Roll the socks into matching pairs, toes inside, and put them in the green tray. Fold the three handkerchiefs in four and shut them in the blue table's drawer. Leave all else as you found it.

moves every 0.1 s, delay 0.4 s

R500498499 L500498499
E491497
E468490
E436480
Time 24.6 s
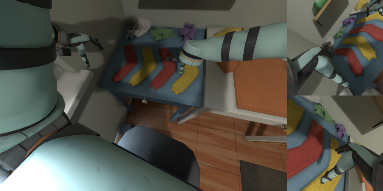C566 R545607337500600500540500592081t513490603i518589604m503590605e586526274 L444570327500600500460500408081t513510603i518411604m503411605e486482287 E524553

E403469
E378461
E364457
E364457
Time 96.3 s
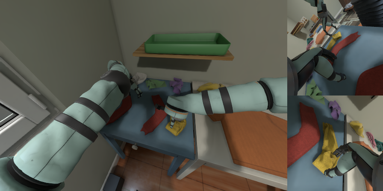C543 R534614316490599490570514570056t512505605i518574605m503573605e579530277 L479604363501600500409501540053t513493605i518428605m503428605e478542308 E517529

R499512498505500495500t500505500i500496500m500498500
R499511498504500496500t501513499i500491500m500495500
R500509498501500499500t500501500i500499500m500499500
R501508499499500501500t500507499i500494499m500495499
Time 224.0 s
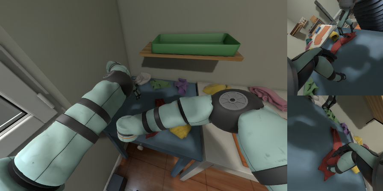C543 R499618315503600504560495580029t513519605i518560606m503560605e549540281 L478604360500600500409500542053t513493605i518428606m503428605e480541306 E517529

R502495498499483501500t500498500i500502500m500501500e514491499
R501496498499484500500t500495500i500505500m500505500e514495499
R501498499499484500500t500497500i500502500m500502500
R501499499500484500500t500496500i500504500m500504500
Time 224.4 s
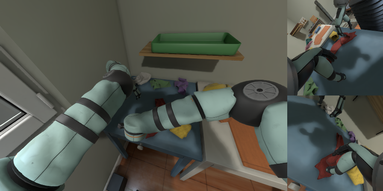C543 R499615315501600501535499593039t512514605i518565606m503566605e557536281 L478604360500600500409500542053t513493605i518428606m503428605e480541306 E517529

R502500498500483500500t500497500
R502499499500482500500t500497500i500503500m500503500
R501500499500482501500t500496500i500503500m500503500
R501501499499482501500m500503500
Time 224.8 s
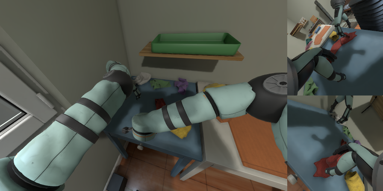C543 R499614315500600500514500599047t512510605i518569606m503569605e561535281 L478604360500600500409500542053t513493605i518428606m503428605e480541306 E517529

R501501499500481500500i500503500m500503500
R501501498500481500500
R501501498500482501500t501498500m500502500
R501500499500483501500
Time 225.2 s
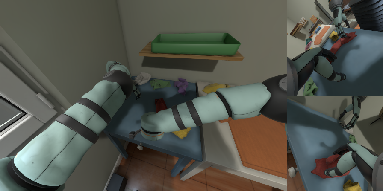C543 R500615314500600500484500599055t512506605i518573606m503573605e569536280 L478604360500600500409500542053t513493605i518428606m503428605e480541306 E517529

R501500499500485500500t500498500i500502500m500502500
R501501499500486500500
R500501499500487500500t500498500
R501500499500489500500
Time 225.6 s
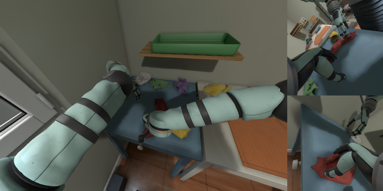C543 R500616314500600500456500590059t513504605i518575606m503575605e575537279 L478604360500600500409500542053t513493605i518428606m503428605e480541306 E517529

R501499499500492500500
R500499499500495501500
R500499498500497500500
hold
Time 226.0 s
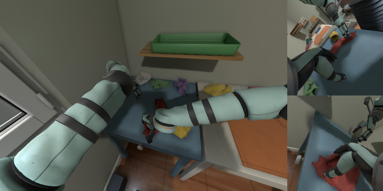C543 R500617314500600500438500579063t513502605i518577606m503577605e577537278 L478604360500600500409500542053t513493605i518428606m503428605e480541306 E517529

hold
R498496499
R496492499
R495489499
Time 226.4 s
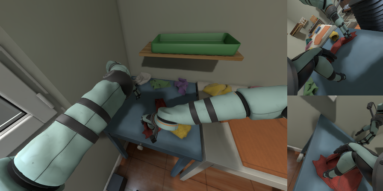C543 R500617314500600500433500574063t513501605i518577606m503577605e578536278 L477604360500600500409500542053t513493605i518428606m503428605e480541306 E517529

R496487499
R499486499
R502485499
R504485498
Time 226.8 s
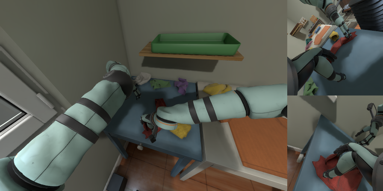C543 R499615314500600500433500574063t513501605i518577606m503577605e576534278 L478604360500600500409500542053t513493605i518428606m503428605e480541306 E517529

R504486498
R504488499
R503492499
hold
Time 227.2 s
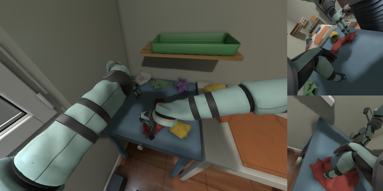C543 R499609314500600500433500574063t513501605i518577606m503577605e577530277 L478604360500600500409500542053t513493605i518428606m503428605e480541306 E517529

hold
R500498498
hold
R501498499
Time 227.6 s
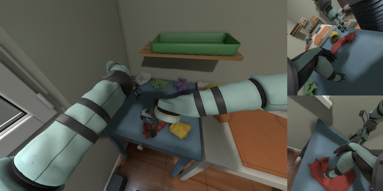C543 R500605314500600500433500574063t513501605i518577606m503577605e578527276 L478604360500600500409500542053t513493605i518428606m503428605e480541306 E517529

R502500503497500498500
R503503507494500495500
R503506513492500492500
R504508517489500489500
R505509517488500489500
R504509514490500491500
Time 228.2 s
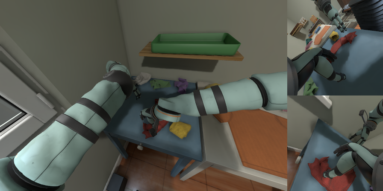C543 R501606315503600497433504574063t513501605i518577606m503577605e576526277 L477604360500600500409500542053t513493605i518428606m503428605e480541306 E517529

R503510507494500495500
R502512501498500498500
R501513499
R501514498
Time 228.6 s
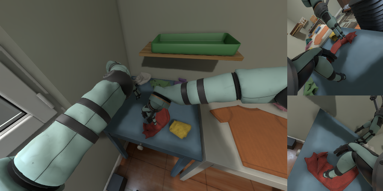C543 R503610322517596480435526572063t513501605i518577606m503577605e566530279 L478604360500600500409500542053t513493605i518428606m503428605e480541306 E517529

R502514498
R502512498
R502508497
R501503496
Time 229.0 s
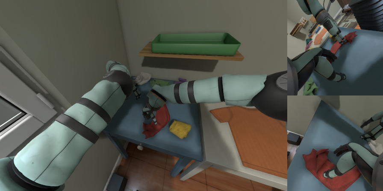C543 R503616323521595477436531570063t513501605i518577606m503577605e565535280 L478604360500600500409500542053t513493605i518428606m503428605e480541306 E517529

R500499493
R499497489
R499497486
R498497484
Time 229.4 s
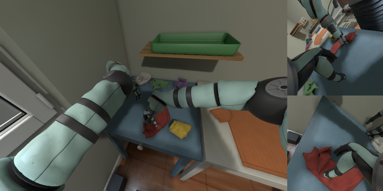C543 R504621323521595477436531570063t513501605i518577606m503577605e565537281 L478604360500600500409500542053t513493605i518428606m503428605e480541306 E517529

R498497483
R498497483
R498498483
R498498483
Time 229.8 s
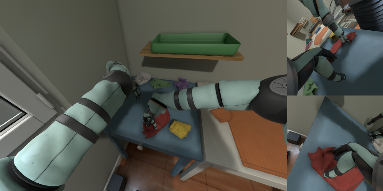C543 R504621318521595477436531571063t513501605i518577606m503577605e566534280 L478604360500600500409500542053t513493605i518428606m503428605e480541306 E517529

R498497483
R498497482
R498497483
R498497485
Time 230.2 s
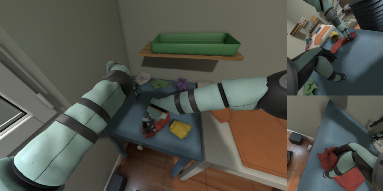C543 R502620311521595477436531571063t513501605i518577606m503577605e566531280 L478604360500600500409500542053t513493605i518428606m503428605e480541306 E517529

R498496488
R498496492
R499494499502500502500
R499491506505500504500
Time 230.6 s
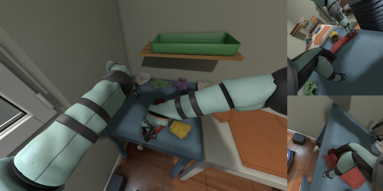C543 R501620304521595477436531571063t513501605i518577606m503577605e566528279 L478604360500600500409500542053t513493605i518428606m503428605e480541306 E517529

R499489512508500507500
R499487516510500509500
R499488515509499508500
R499491511507500507500
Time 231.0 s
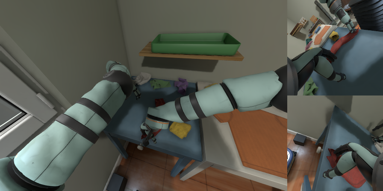C543 R501618303519596479436528571063t513501605i518577606m503577605e567527278 L478604360500600500409500542053t513493605i518428606m503428605e480541306 E517529

R499494506504500504500
R500497502502500502500
hold
hold
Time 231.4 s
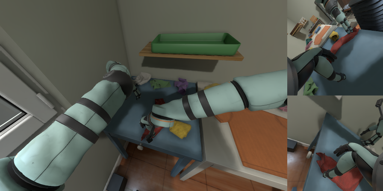C543 R499613310507599492433511573063t513501605i518577606m503577605e572528278 L478604360500600500409500542053t513493605i518428606m503428605e480541306 E517529

hold
L505499500500498500500
L510500501500496500500
L516501503500494500500t500495500i500502500m500502500
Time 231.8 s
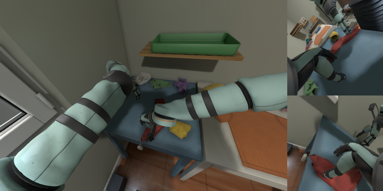C543 R499613312504600495433507574063t513501605i518577606m503577605e573528278 L478604360500600500409500542053t513493605i518428606m503428605e480541306 E517529

L522503504501491500500t500498500i500501500
L527504505501489500500t500495500i500503500
R501498498 L529505505501488500500t501488498i500508499m500505499
L530505504501489499500t500499500i500501500m500501500
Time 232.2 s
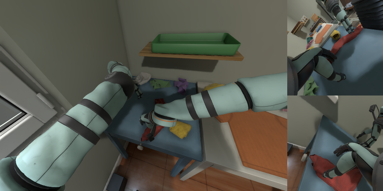C543 R499613312504600495433507574063t513501605i518577606m503577605e573528278 L482604361500600499407500537052t513493605i518429606m503428605e482543306 E517529

L529505503500490499500i500500499m500501500
L527507501500491500500i500497500
L524507499501493500500i500499500
L514503499e504512497
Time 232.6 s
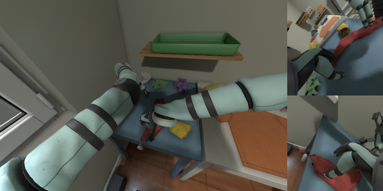C543 R499612311504600495433507574063t513501605i518577606m503577605e573528278 L493607364500600500403500523040t513485604i518434605m503432605e486546303 E517529

Le500521498
Le498527498
Le495529499
Le492529500
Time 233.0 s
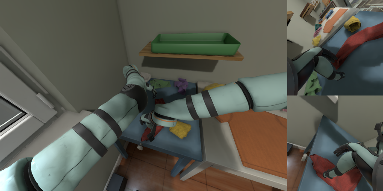C543 R499612311504600495433507574063t513501605i518577606m503577605e573528278 L504610365500600500401500511045t513489605i518431605m503432605e491551300 E517529

Le490528500
Le487527501
Le485525502
L499499498e483522503
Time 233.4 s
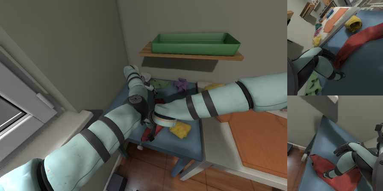C543 R499612312504600495433507574063t513501605i518577606m503577605e573528278 L504610365500600500401500511045t513489605i518432605m503432605e490563299 E517529

Le481521504
Le480518504
Le480515505
Le480512505
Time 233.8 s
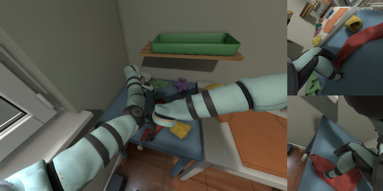C543 R499612311504600495433507574063t513501605i518577606m503577605e573528278 L504610365499600500401499512045t513489605i518432605m503432605e485574298 E517529

L508503497500498499500e491507501
L520508497500495499500e505502496
L519506497500495499500e504501497
Le495503501
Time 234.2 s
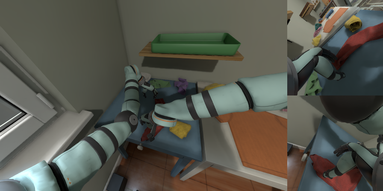C543 R499612311504600495433507574063t513501605i518577606m503577605e573528278 L504610365499600500401499512045t513489605i518432605m503432605e477582300 E517529

L501499498e488504504
L501500498i500501500m500501500e489504504
L509504497500498500500
L518507496500496500500
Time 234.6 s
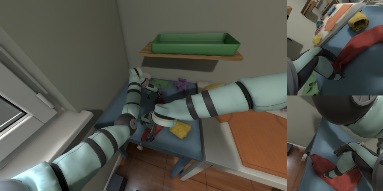C543 R499613312504600495433507574063t513501605i518577606m503577605e573528278 L511613364500600500400500506045t513489605i518432605m503432605e478583298 E517529

L518506496
L513504497501498500500
L506501498
hold
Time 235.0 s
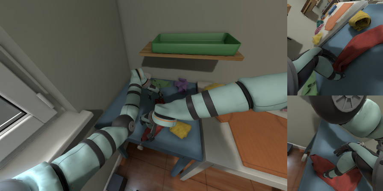C543 R499612311504600495433507574063t513501605i518577606m503577605e573528277 L515616364500600500400500503045t513489605i518432605m503432605e477585298 E517529

hold
L499498498500500500500
hold
Le494499504
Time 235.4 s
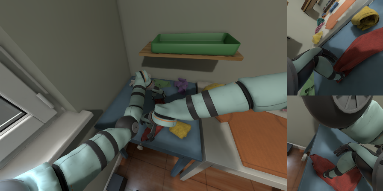C543 R499612311504600495433507574063t513501605i518577606m503577605e573528278 L519617363500600500400500501045t513489605i518432605m503432605e480585297 E517529

Le489501506
Le487502506
L499499499
L500501499
L501504498
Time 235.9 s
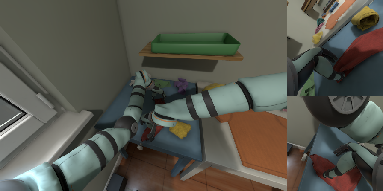C543 R499613312504600495433507574063t513501605i518577606m503577605e573528278 L518617363500600500400500501045t513489605i518432605m503432605e477586297 E517529

L502507498
L502510498
L502510498
L501509499
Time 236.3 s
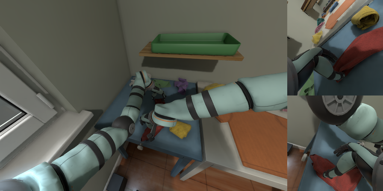C543 R499612312504600495433507574063t513501605i518577606m503577605e573528278 L519619364500600500400500501045t513489605i518432605m503432605e475587298 E517529

L501506499
L501503498
hold
hold
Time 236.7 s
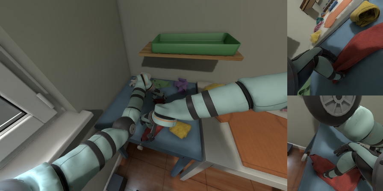C543 R499612312504600495433507574063t513501605i518577606m503577605e573528278 L520624364500600500400500501045t513489605i518432605m503432605e476587297 E517529

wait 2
L499499499
L498498499
hold
L499498498
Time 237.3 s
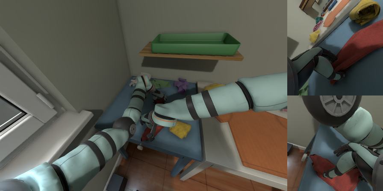C543 R499612312504600495433507574063t513501605i518577606m503577605e573528278 L520625364500600500400500501045t513489605i518432605m503432605e476587297 E517529

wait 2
Lt500499500i500501500
Lt501491499i500506500m500503500
Lt500499500i500501500m500501500
Lt501490498i500507499m500504499
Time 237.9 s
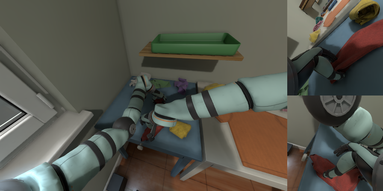C543 R499612312504600495433507574063t513501605i518577606m503577605e573528278 L520625364500600500400500501044t513489605i518433605m503432605e476587297 E517529

Lt499500500i500501500m500501500
Lt500497500i500503500m500501500
Lt500491499i500507499m500504500
Lt500500501i500501500m500503500
Lt500493499i500505499m500503500
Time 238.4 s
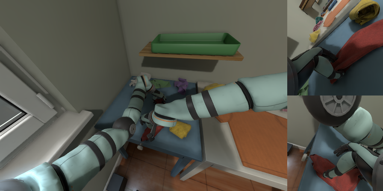C543 R499612312504600495433507574063t513501605i518577606m503577605e573528278 L520625364500600500400500501033t513482604i518438605m504435605e476587297 E517529

Lt501484496i499511498m500506499
Lt502478493i499515496m500508498
Lt501484494i500511497
Lt501492497i500506498m500505499
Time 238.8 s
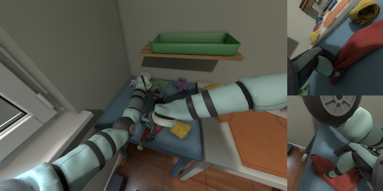C543 R499612312504600495433507574063t513501605i518577606m503577605e573528278 L520625364500600500400500501027t513479604i518441605m504438605e476587297 E517529

Lt500497500i500504500
Lt501493498i500507498m500503500
Lt501492497i500508498m500503500
Lt501486494i499512496m500505499
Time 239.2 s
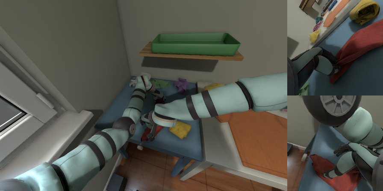C543 R499612312504600495433507574063t513501605i518577606m503577605e573528278 L520625364500600500400500501005t514465600i517450603m504445603e476587297 E517529

Lt501487495i499511496
Lt502481491i499515494m500506498
Lt502480490i500517493m500506498
Lt502479489i500518492m500506498
Lt502478489i499519492m500506498
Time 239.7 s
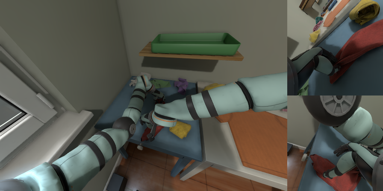C543 R499612312504600495433507574063t513501605i518577606m503577605e573528278 L520625364500600500400500501002t514465602i517451604m503450603e476587297 E517529

Lt501477488m501507498
hold
Li503520491m501507497
Lt504476487
hold
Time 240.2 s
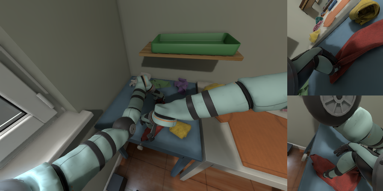C543 R499612312504600495433507574063t513501605i518577606m503577605e573528278 L520625364500600500400500501001t512464602i513451604m503452603e476587297 E517529

Li499521490
Lm500507497
hold
hold
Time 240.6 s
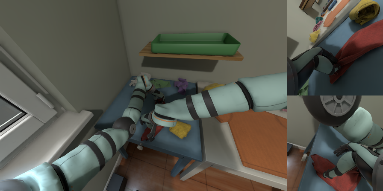C543 R499612312504600495433507574063t513501605i518577606m503577605e573528278 L520625364500600500400500501000t515465602i519451605m504452604e476587297 E517529

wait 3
L500497501500499500500
L501495504500497500500
L502494507500496500500
L503493508500495500500
L502494509500495500500t502475487
L503496509501495500500
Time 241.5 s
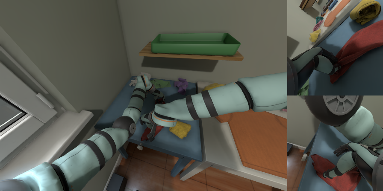C543 R499612312504600495433507574063t513501605i518577606m503577605e573528278 L520625365500600500400500499000t515465602i519451605m504453604e476586298 E517529

L503498509501494500500m500507497
L503498509500494500500
L502497507500495500500m500508496e500479509
L502497504501496500500i497522490e501484506
